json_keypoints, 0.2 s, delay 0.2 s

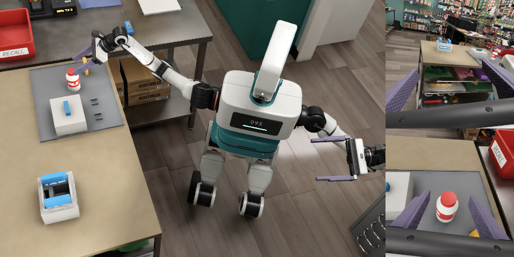R -1 -819 147, 26 -73 -63, -94 -34 0, 78. L 332 220 278, 22 -97 -13, -90 -25 35, 128. Base. Camera 1237 -182 1471, -61 -4 -79, -19 98 10
{"right": {"points": [-33.0, -731.4, 221.7, 44.5, -802.9, 146.5, -47.3, -836.0, 146.7]}, "left": {"points": [305.8, 335.9, 293.3, 265.4, 201.3, 303.8, 398.7, 238.5, 251.4]}, "base": [0.0, 0.0, 0.000]}

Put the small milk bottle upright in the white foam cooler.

{"right": {"points": [-24.1, -753.3, 193.8, 53.3, -824.9, 118.5, -38.6, -857.9, 118.8]}, "left": {"points": [305.9, 335.6, 293.1, 265.5, 200.9, 303.6, 398.8, 238.2, 251.1]}}
